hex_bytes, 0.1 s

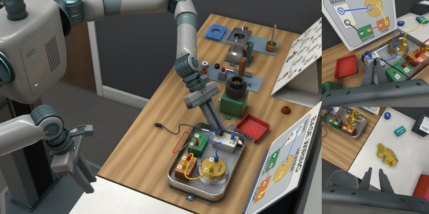R -206 1033 775, 31 95 -2, -8 1 -100, 27. L 206 1173 1121, 46 70 -54, -76 0 -64, 11. Base. Camera 1245, 0 69 73, 100 0 0

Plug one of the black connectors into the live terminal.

800800800800800800CA2800800800800800800CA2800800800
